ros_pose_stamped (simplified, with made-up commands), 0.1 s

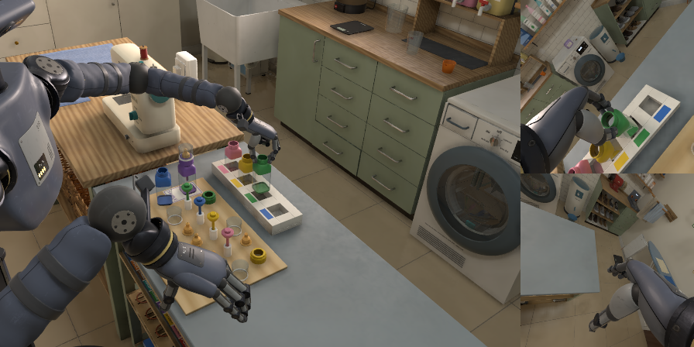R 474 -384 378, 0 0 -100, 100 0 0, 96, tips 15 -12 123, 21 106 124, 4 106 125, -13 107 122, -28 104 102. L 625 335 177, -1 0 -100, -98 -18 1, 27, tips 15 -23 125, 24 -64 126, 6 -65 125, -11 -42 56, -22 -42 51. Base. Camera 507 -902 987, 7 82 -57, 100 -6 4
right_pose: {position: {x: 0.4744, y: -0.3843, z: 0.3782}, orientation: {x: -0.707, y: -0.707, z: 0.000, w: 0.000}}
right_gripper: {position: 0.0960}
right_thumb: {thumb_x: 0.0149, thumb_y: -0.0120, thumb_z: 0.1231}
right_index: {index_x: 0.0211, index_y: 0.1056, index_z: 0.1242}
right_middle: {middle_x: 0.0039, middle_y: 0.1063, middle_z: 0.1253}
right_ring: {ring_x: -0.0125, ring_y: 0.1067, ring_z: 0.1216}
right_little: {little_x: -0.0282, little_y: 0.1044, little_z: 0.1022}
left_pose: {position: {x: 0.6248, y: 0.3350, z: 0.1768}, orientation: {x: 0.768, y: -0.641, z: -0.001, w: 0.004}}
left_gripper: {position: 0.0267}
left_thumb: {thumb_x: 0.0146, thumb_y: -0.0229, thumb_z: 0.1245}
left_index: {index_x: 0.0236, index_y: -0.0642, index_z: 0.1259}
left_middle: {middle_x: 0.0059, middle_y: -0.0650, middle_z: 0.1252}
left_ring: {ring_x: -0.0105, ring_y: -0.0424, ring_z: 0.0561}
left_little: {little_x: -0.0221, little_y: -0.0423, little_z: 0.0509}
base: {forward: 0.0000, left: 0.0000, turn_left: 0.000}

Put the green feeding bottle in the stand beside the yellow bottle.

right_pose: {position: {x: 0.4741, y: -0.3849, z: 0.3781}, orientation: {x: -0.707, y: -0.707, z: 0.000, w: 0.000}}
left_pose: {position: {x: 0.6250, y: 0.3350, z: 0.1687}, orientation: {x: 0.767, y: -0.641, z: -0.001, w: 0.002}}
left_gripper: {position: 0.0122}
left_thumb: {thumb_x: 0.0159, thumb_y: -0.0388, thumb_z: 0.1212}
left_index: {index_x: 0.0223, index_y: -0.0556, index_z: 0.1236}
left_middle: {middle_x: 0.0055, middle_y: -0.0578, middle_z: 0.1234}
left_ring: {ring_x: -0.0108, ring_y: -0.0426, ring_z: 0.0559}
left_little: {little_x: -0.0217, little_y: -0.0423, little_z: 0.0507}
base: {forward: -0.0001, left: 0.0000, turn_left: 0.000}
